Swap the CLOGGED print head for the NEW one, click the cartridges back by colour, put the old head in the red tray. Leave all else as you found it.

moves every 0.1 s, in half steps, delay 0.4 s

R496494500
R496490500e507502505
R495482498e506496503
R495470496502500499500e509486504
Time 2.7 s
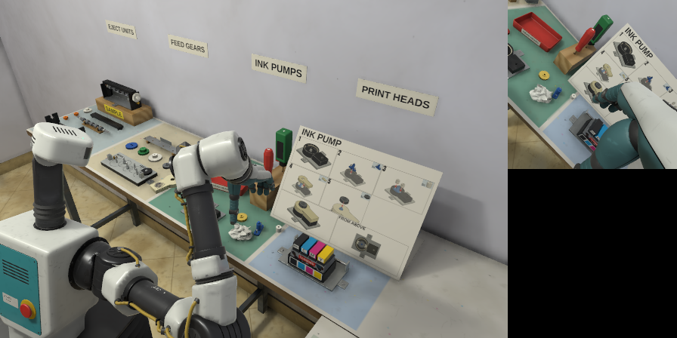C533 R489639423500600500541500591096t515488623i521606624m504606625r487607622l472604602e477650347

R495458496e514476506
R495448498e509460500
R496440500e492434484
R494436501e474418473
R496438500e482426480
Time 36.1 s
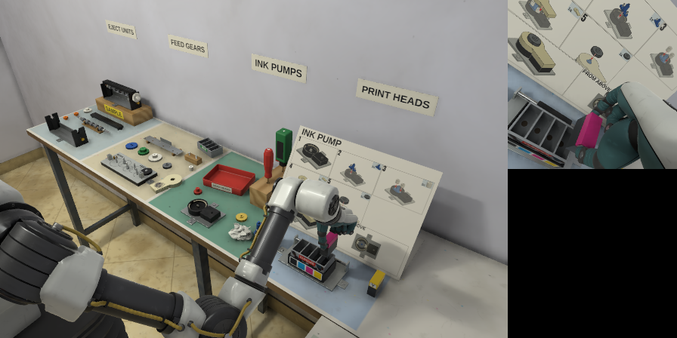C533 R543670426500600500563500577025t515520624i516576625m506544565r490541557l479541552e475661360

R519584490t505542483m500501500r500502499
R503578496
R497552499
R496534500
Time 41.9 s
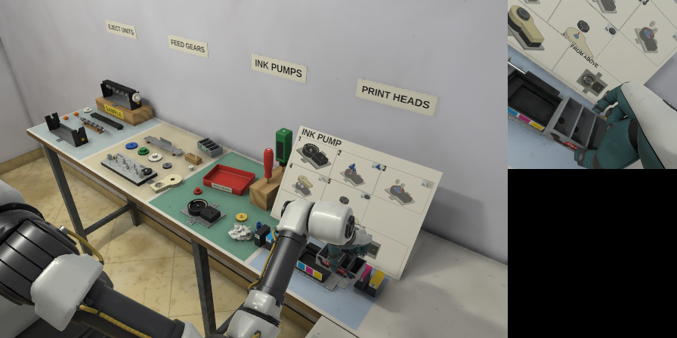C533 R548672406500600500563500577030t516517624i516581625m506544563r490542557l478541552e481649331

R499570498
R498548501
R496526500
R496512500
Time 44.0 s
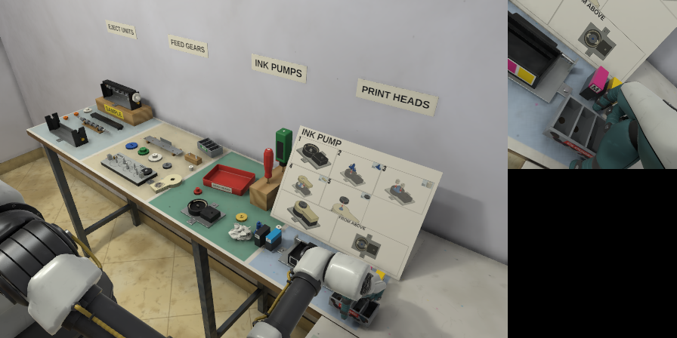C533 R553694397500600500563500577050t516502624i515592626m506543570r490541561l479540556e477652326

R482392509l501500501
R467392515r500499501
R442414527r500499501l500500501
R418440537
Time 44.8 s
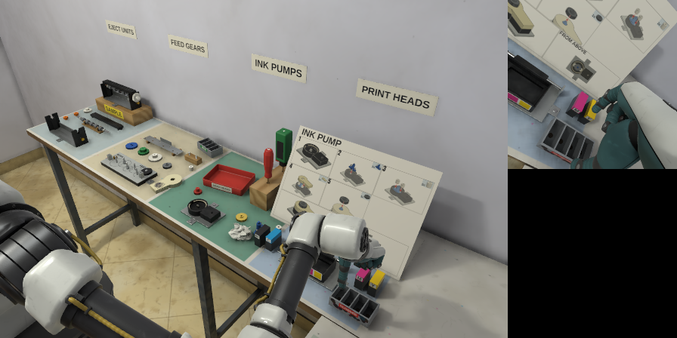C533 R545666401501600500564500577047t515504624i515589626m506543574r490540566l479539559e483636318

R399496552
R407496547
R427496537
R448498526
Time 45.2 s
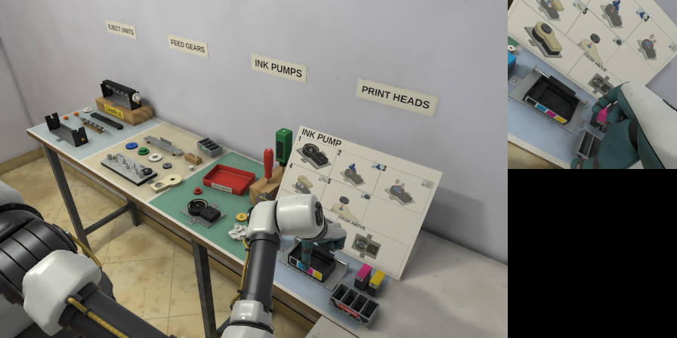C533 R525664410501600500564500577047t515504624i515589626m506543574r490540566l478539559e479648323

R473498512
hold
hold
R498498501
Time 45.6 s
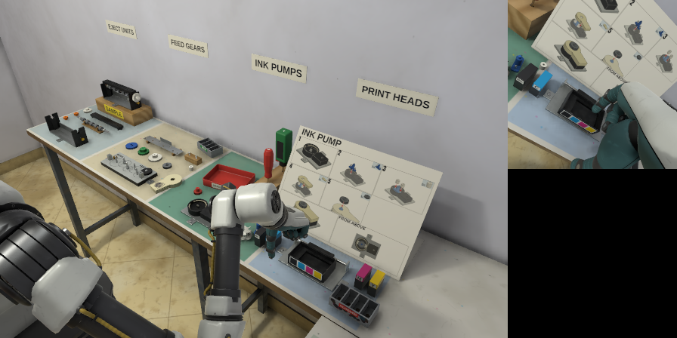C533 R508664418500600500564499577047t515504624i515589626m506543574r490540566l478539559e470666341

hold
B502502503
B508507513
B517515528
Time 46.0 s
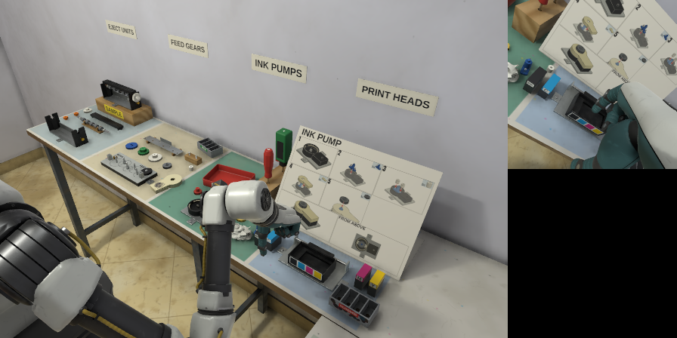C533 R507664418500600500564500577047t515504624i515589626m506543574r490540566l478539559e469667343

B526524543
B533531555
B537536563
B541540570
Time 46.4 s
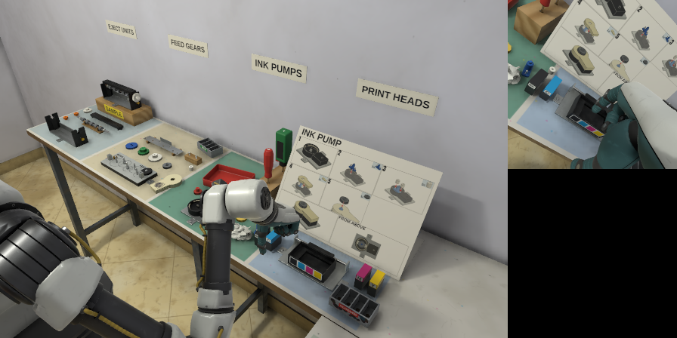C533 R505664423500600501562499579047t515504624i515589626m506543574r490540566l478539559e469668352

B543542573
B543542574
B540540569
B536536564
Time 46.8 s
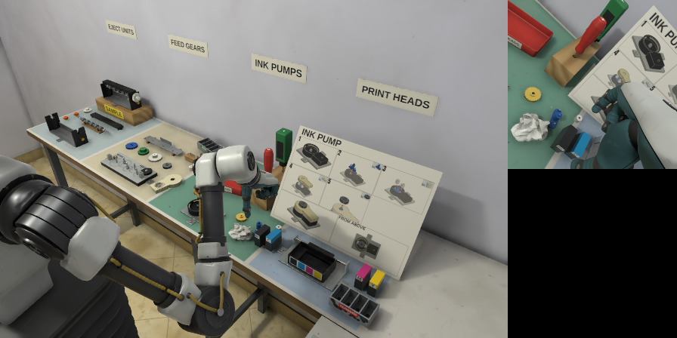C533 R490664466500600500547500588047t515504624i515589626m506543574r490540566l478539559e466668391

B531530553
B524523542
B517515528
B507507513
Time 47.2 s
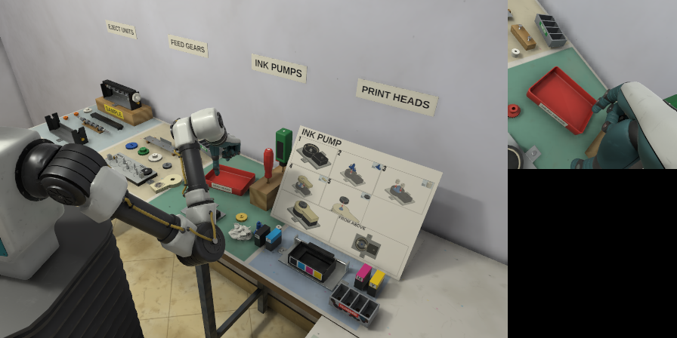C533 R462664514500600500527500596047t515504624i515589626m506543574r490540566l478539559e455668434

hold
hold
hold
hold
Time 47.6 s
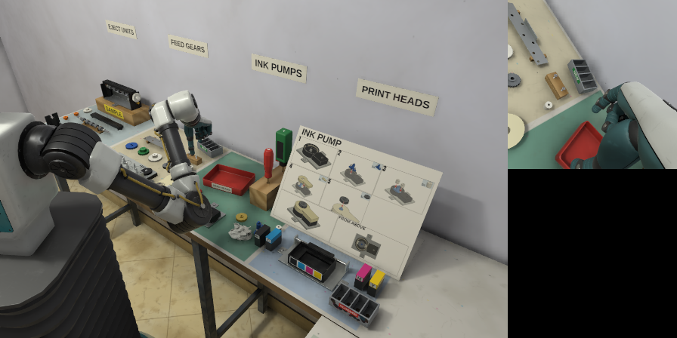C533 R443664536500600500517500599047t515504624i515589626m506543574r490540566l478539559e449667450

hold
hold
hold
hold
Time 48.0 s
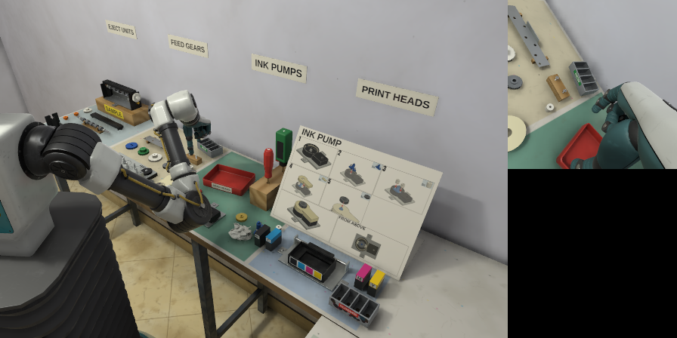C533 R444664534500600500517500599047t515504624i515589626m506543574r490540566l478539559e448668451

R501500515500504500500
R502506538500510500500
R505514568500522500500
R508520587500530500500
